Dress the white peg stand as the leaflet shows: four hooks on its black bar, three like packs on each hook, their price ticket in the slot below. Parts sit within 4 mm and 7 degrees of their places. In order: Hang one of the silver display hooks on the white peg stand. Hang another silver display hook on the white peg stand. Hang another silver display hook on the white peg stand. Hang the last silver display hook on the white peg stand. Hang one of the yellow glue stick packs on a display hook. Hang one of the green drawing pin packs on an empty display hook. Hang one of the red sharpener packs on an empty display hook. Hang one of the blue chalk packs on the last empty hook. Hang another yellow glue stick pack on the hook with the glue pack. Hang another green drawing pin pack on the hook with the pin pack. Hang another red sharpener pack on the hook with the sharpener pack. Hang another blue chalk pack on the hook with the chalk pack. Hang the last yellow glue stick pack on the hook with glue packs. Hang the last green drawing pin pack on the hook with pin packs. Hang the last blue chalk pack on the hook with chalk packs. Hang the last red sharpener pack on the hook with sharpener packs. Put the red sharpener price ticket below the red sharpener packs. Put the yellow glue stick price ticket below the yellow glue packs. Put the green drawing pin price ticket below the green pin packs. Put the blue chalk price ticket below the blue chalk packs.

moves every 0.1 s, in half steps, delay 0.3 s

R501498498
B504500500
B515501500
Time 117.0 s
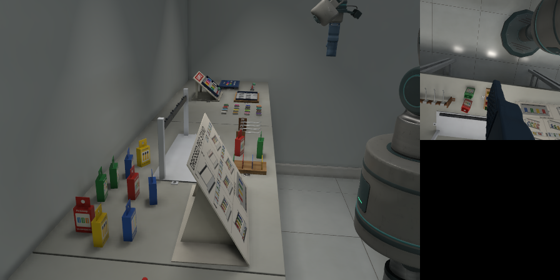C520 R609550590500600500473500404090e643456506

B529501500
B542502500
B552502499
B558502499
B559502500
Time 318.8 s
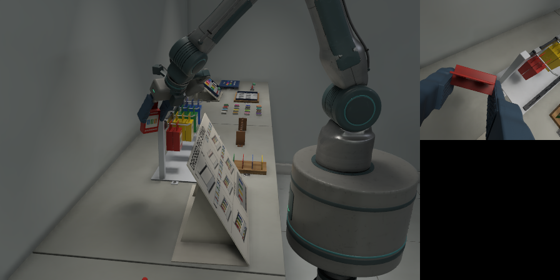C520 R465590530462578550581502558049e563475502

R565460585508480503500
R556450584511482504500
R548442582514482505500
R538440573515482504500
R530444562514486503500
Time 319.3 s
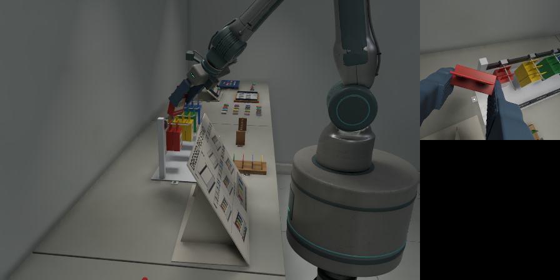C520 R483582552448574543564500577049e587470508

R518460540510492502500
R509476522506496499500
R505484513504498500500
R504486511504498501500
R506486511503498501500
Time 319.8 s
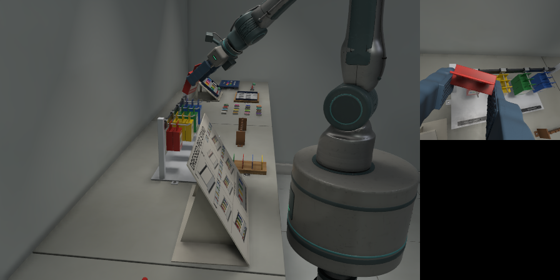C520 R494568572439567541550493586049e599469505

R505486511503496501500
R506484513
R509492518503496497500
R514504531502492491500
R515522538501486485500
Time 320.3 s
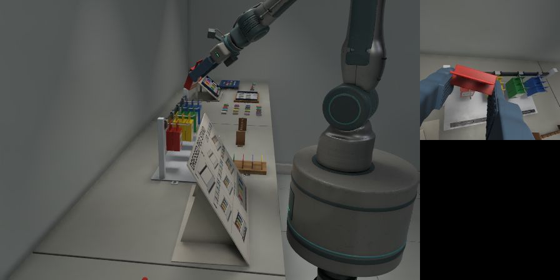C520 R495565576437565542547490587049e600469504

R509546527498482480500
R504564512497480480500
R500574500494476481500
R500582496490474479500
R500598494487478479500
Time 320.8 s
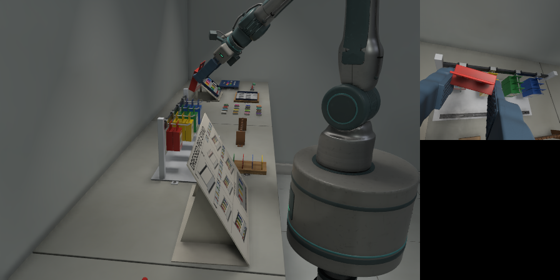C520 R497568583438569537539485591049e595469509

R500608494483484478500
R500610494484492482500
R500602496486498484500
R500588496489500487500
R500570496491500491500
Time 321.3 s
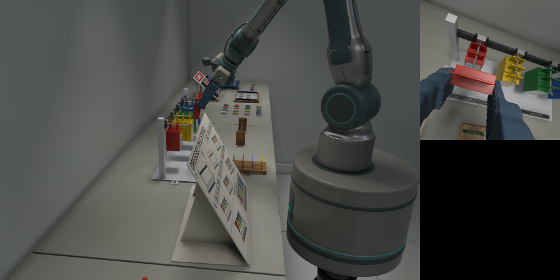C520 R496594583449584516514490598049e578473525

R502550496493500493500
R502530498496500496500
R502512496
R502502496500500500500
hold
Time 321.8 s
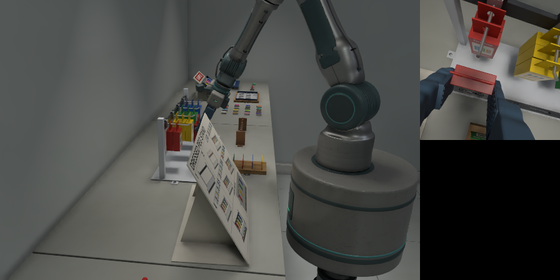C520 R496617583459591506513499599049e564482539

hold
hold
hold
R502498496
R501498494
hold
